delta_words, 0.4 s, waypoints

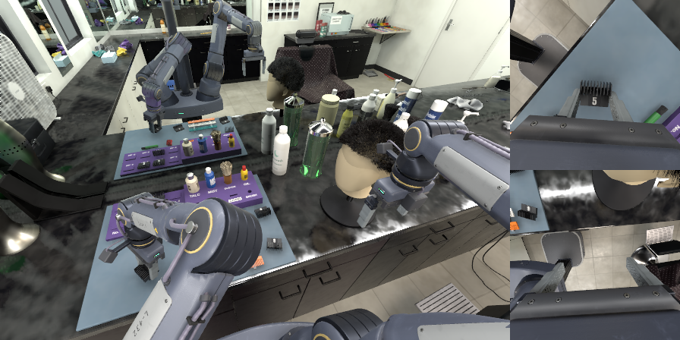R 316 439 315, 0 100 0, 96 0 29, 110. L -312 632 268, -15 97 -21, -81 0 59, 49. Base. Camera 682, 0 67 74, 100 0 0

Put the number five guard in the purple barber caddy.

R right 0 tipaway 0 L left 53 up 31 away 47 cw 38 close 5 B500500500
